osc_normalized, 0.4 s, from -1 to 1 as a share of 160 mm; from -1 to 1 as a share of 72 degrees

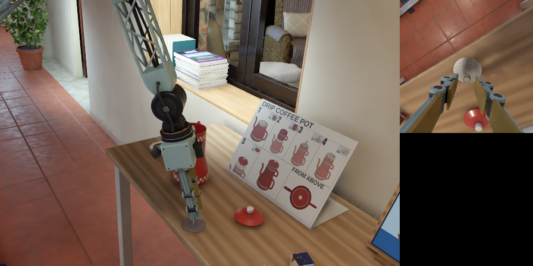R 646 -496 69, 19 -15 -97, 63 78 0, 40. Camera 105 -1300 774, 51 75 -43, 84 -54 4

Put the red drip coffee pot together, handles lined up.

[0.000, 0.000, 0.000, 0.002, 0.002, 0.007, 1.00]
